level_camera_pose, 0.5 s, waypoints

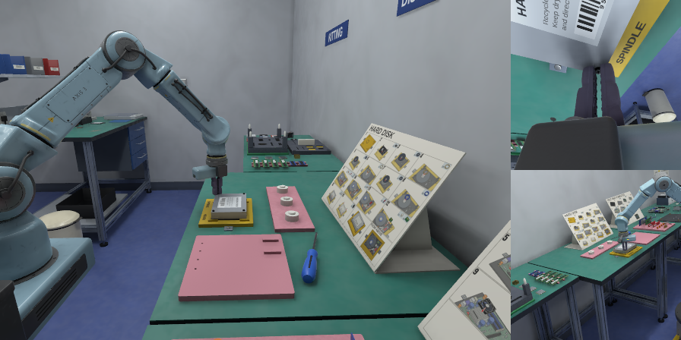R -124 347 931, 0 100 0, -84 0 -54, 5. Base. Camera 1219, 0 29 96, 100 0 0
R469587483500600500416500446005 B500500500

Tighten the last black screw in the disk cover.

R469588482500600499417500555000
